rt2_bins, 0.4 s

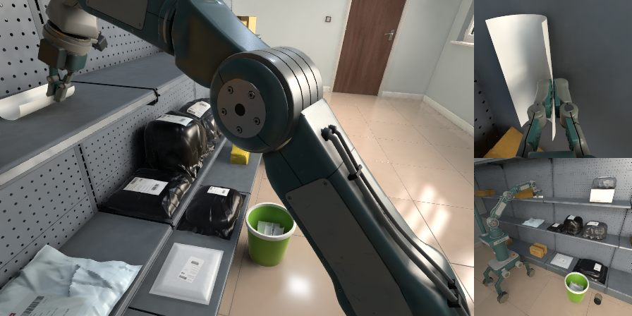R 680 -146 1209, 46 12 -88, -85 -22 -48, 1. Base. Camera 200 199 1356, 28 -83 -49, -94 -34 3

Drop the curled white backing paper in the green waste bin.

0 123 126 136 128 128 128 255 128 128 128
